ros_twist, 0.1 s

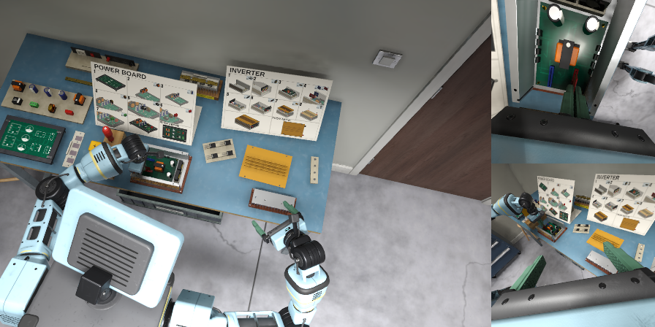R 428 -413 378, 58 58 -57, 71 -71 1, 110. L 587 108 63, 0 0 -100, -100 0 0, 2. Base. Camera 79 -320 1738, 35 2 -94, 21 -98 6

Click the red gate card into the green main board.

right_twist: {linear: {x: 0.000, y: 0.000, z: 0.000}, angular: {x: 0.00, y: 0.00, z: 0.00}}
right_gripper: {position: 0.110}
left_twist: {linear: {x: -0.001, y: -0.009, z: -0.022}, angular: {x: 0.00, y: 0.00, z: 0.00}}
left_gripper: {position: 0.000}
cmd_vel: {linear: {x: 0.000, y: 0.000}, angular: {z: 0.00}}
